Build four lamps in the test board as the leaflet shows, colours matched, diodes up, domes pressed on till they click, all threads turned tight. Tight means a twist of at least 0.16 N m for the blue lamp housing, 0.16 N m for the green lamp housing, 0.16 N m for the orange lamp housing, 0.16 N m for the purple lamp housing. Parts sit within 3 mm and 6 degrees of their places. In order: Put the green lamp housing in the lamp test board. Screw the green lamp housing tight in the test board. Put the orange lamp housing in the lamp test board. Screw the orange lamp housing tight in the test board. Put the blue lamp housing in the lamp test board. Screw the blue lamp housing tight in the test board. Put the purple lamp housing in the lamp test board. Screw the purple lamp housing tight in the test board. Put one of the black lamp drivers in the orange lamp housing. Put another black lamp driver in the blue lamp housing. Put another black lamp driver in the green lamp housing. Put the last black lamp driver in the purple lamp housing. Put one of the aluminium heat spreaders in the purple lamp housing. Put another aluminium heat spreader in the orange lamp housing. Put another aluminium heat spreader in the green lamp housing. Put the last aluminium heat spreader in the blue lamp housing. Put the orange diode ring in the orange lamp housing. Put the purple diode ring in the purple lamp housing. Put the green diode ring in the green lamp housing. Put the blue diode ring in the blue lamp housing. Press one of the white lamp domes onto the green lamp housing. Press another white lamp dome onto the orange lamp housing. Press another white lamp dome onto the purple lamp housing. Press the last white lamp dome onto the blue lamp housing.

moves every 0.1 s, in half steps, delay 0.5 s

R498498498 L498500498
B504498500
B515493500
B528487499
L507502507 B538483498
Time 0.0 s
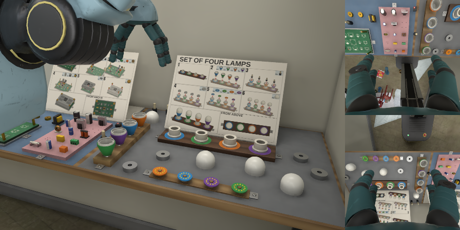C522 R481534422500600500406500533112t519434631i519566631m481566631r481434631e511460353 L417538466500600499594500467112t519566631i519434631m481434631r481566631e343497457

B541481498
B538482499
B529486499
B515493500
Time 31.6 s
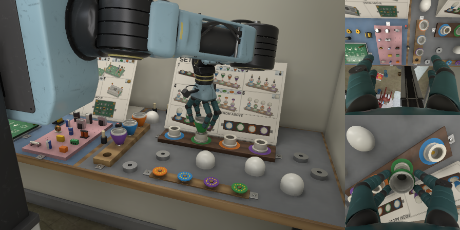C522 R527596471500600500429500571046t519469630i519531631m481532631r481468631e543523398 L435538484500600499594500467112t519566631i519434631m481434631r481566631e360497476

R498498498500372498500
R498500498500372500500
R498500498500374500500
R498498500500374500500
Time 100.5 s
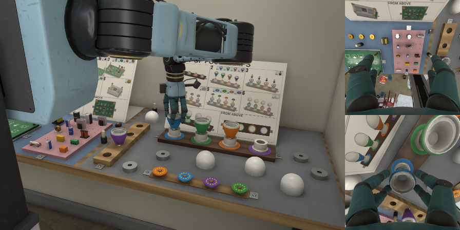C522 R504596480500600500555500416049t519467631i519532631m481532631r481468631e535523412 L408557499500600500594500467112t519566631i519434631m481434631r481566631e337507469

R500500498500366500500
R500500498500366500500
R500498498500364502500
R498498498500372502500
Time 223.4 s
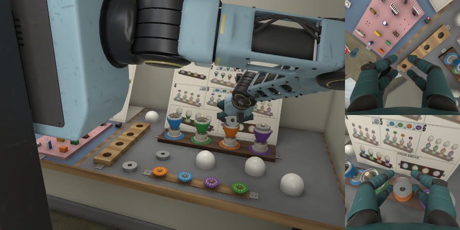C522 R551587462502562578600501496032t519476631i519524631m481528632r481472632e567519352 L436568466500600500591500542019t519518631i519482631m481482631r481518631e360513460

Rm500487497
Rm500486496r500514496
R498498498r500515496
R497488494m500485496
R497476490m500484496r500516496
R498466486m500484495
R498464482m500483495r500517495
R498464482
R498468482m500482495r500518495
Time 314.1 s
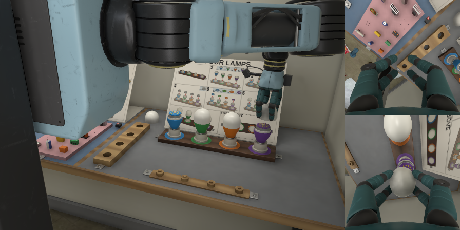C522 R575582454500600499550501586035t519475630i519526630m481524630r481473630e564513379 L436568467500600500591500542019t519518631i519482631m481482631r481518631e360512460

Rt499514496i501473490m501478492r501527490
hold
hold
R498498496
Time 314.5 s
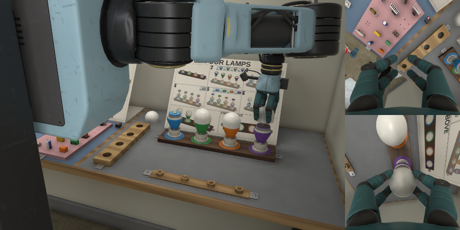C522 R575584454500600500550500586037t519474630i519527630m481525630r481473630e563513380 L436568466500600500591500542019t519518631i519482631m481482631r481518631e360512460

hold
Ri501472490m501476491r501527490
hold
hold
hold
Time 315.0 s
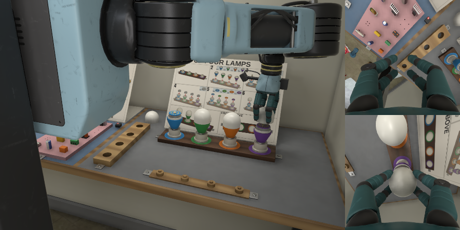C522 R575584454500600500550500586037t519474630i519528631m481526630r481473630e563513380 L436568466500600500591500542019t519518631i519482631m481482631r481518631e360512460

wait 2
R498510498i501472490m501474491r501528490
R498522500
R498530500
R498532500
R498532498
R496530498
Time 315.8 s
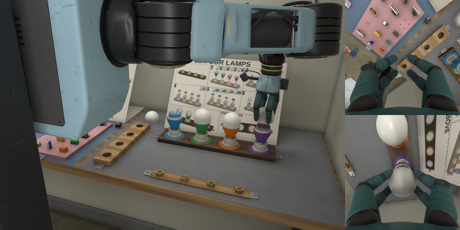C522 R575584454500600500550500586038t519474630i519528630m481527630r481472630e563514380 L436568466500600500591500542019t519518631i519482631m481482631r481518631e360512460

R498526498i501472490m501473490r501528490
R498520498i501472490m501473490r501528490
R498520498i501472490m501473490r501528490
R500522498i501472490m501473491r501528490
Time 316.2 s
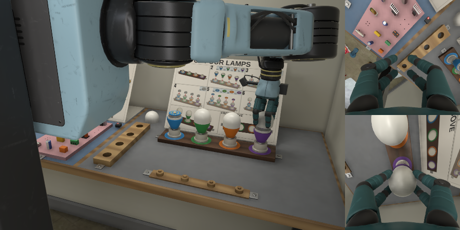C522 R575590454500600500550500586038t519473630i519528630m481528631r481472630e563516381 L436568466500600500591500542019t519518631i519482631m481482631r481518631e360512460

R500522498
hold
hold
R500512498
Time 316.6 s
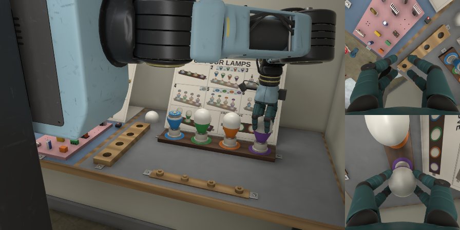C522 R575592454501600500550499586038t519474630i519528630m481528630r481472630e562517381 L436568466500600500591500542019t519518631i519482631m481482631r481518631e360512460

R500504498
R500496498
R498492498
R498492498
R498492498
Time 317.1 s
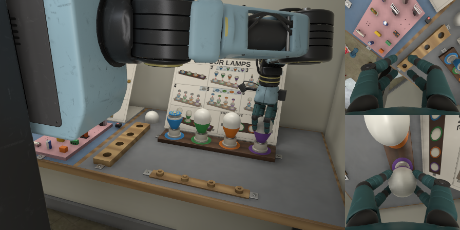C522 R575592454501600500550499586038t519473630i519527630m481528630r481472630e562517382 L436568466500600500591500542019t519518631i519482631m481482631r481518631e360512460

hold
hold
Rt500508498i500486496m500486496r500514496
Rt500501500i500500499m500500499r500501500
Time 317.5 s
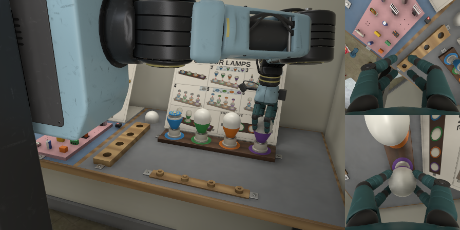C522 R575592454500600500550500587038t519473630i519527630m481528630r481472630e562517381 L436568467500600500591500542019t519518631i519482631m481482631r481518631e360512460

Rt500498500i500502500m500502500r500498500
Rt499496500i500504500m500504500r500496500
Rt499492500i500507500m500508500r500493500
Rt499491500i500508500m500508500r500492500
Rt499494501i500506501m500506501r500494501
Rm500502501r500497501
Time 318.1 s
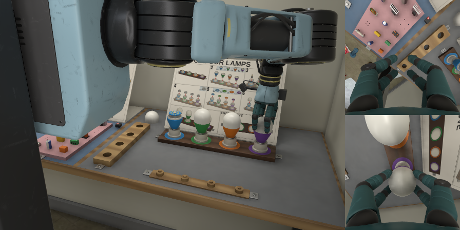C522 R575592454500600500550500586042t520472630i519530630m481529630r481470631e563516381 L436568466500600500591500542019t519518631i519482631m481482631r481518631e360512460

hold
Rt500501500r500501500
Ri500499500
hold
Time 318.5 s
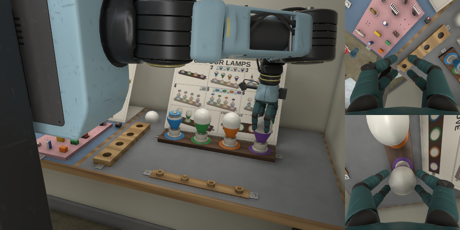C522 R575591454500600500550500586059t519462631i519537631m481538631r481462631e563516381 L436568466500600500591500542019t519518631i519482631m481482631r481518631e360512460

hold
R498478498498500498500
R496454498496500496500
R490426497497504494500e502468496
R477412491495510491500e503462494 Le502498502
R448426480495528491500e505468491
R419454467493544493500e506478485 Le502508502
R398478460493558493500
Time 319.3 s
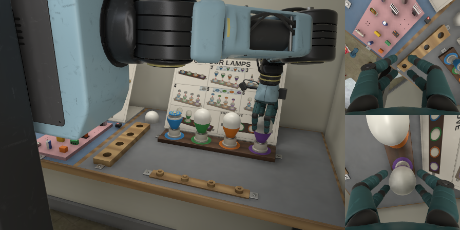C522 R575590454501600499550500586058t519463631i519537631m481537631r481463631e563515380 L436568466500600500591500542019t519518631i519482631m481482631r481518631e360512460

R390494456494562495500
R390500456496564498500
R394502456498560502500
R410502462498552502500
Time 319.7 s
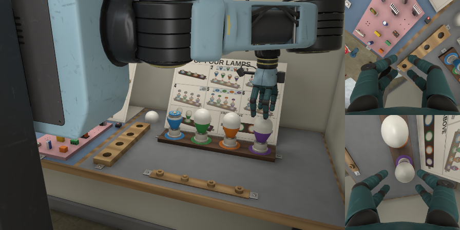C522 R570577452505600497558500581058t519463631i519537631m481537631r481463631e564510377 L436568466500600500591500542019t519518631i519482631m481482631r481518631e360512460

R431502470498540502500
R458502481498524502500
hold
R492500497
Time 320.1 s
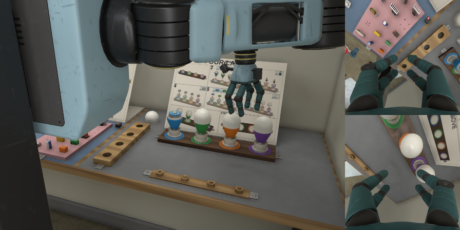C522 R551575445507599492583499555058t519463631i519537631m481537631r481463631e565509375 L436568466500600500591500542019t519518631i519482631m481482631r481518631e360513460

hold
hold
hold
B506505500
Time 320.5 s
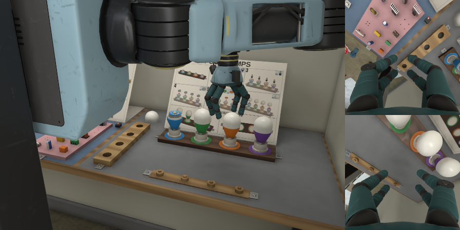C522 R540576441504599490593499536058t519463631i519537631m481537631r481463631e565509375 L436568466500600500591500542019t519518631i519482631m481482631r481518631e360513460

B517514500
B528523500
B537530500
R493500507 B543536500
